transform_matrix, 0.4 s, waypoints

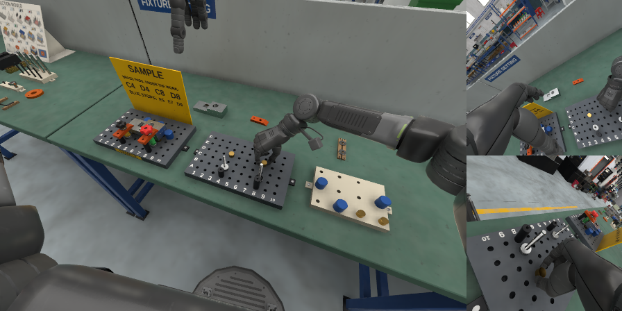R 469 -6 45, 0 0 -100, -34 94 0, 6, tips 16 31 124, 15 60 126, 7 45 63, -11 43 56, -22 42 51. L 429 167 429, 0 0 -100, -100 0 0, 96, tips 15 12 123, 21 -106 124, 4 -106 125, -13 -107 122, -28 -104 102. Base. Head 12 50. Camera 74 17 546, 62 13 -77, 20 -98 0
right matrix: -0.940 -0.341 0.002 0.469 -0.341 0.940 0.001 -0.006 -0.002 0.000 -1.000 0.045; gripper: 0.006; thumb: 0.016 0.031 0.124; index: 0.015 0.060 0.126; middle: 0.007 0.045 0.063; ring: -0.011 0.043 0.056; little: -0.022 0.042 0.051
left matrix: 0.001 -1.000 -0.003 0.429 -1.000 -0.001 0.001 0.167 -0.001 0.003 -1.000 0.429; gripper: 0.096; thumb: 0.015 0.012 0.123; index: 0.021 -0.106 0.124; middle: 0.004 -0.106 0.125; ring: -0.013 -0.107 0.122; little: -0.028 -0.104 0.102
base: 0.000 0.000 0.000
head: 0.205 0.870

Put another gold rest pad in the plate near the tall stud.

right matrix: -0.940 -0.341 0.002 0.468 -0.341 0.940 0.001 -0.006 -0.003 0.000 -1.000 0.039; gripper: 0.000; thumb: 0.017 0.048 0.119; index: 0.019 0.042 0.119; ring: -0.011 0.044 0.055; little: -0.021 0.042 0.051
left matrix: 0.001 -1.000 -0.003 0.429 -1.000 -0.001 0.002 0.167 -0.002 0.003 -1.000 0.429
head: 0.203 0.869
